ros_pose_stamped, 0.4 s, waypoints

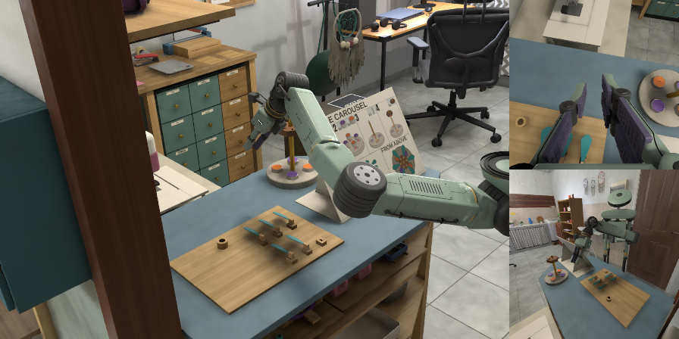R 887 -158 228, 57 -22 -79, -36 -93 0, 20. Base. Camera 397 1174 883, 31 -83 -46, -95 -31 -7
pose: {position: {x: 0.8870, y: -0.1585, z: 0.2279}, orientation: {x: 0.931, y: -0.172, z: 0.317, w: 0.060}}
gripper: {position: 0.0200}
base: {forward: 0.0000, left: 0.0000, turn_left: 0.000}

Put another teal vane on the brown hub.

pose: {position: {x: 0.7824, y: -0.0903, z: 0.2017}, orientation: {x: 0.916, y: -0.244, z: 0.308, w: 0.081}}
base: {forward: 0.0001, left: 0.0000, turn_left: 0.000}
